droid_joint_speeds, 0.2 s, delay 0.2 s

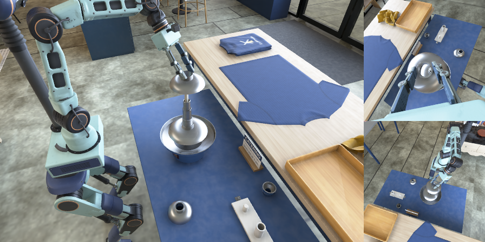R joints -38 2 -22 96 -29 69 69, 514 9 470, 38 -37 -85, -71 -70 -1, 49. Torso joints 303. Base. Camera 305 -819 991, 16 71 -68, 97 -25 -4

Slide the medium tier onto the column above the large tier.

[0.04, 0.01, 0.00, 0.35, -0.07, -0.33, 0.16, 0.68, 0.000, 0.000, 0.000, 0.00]
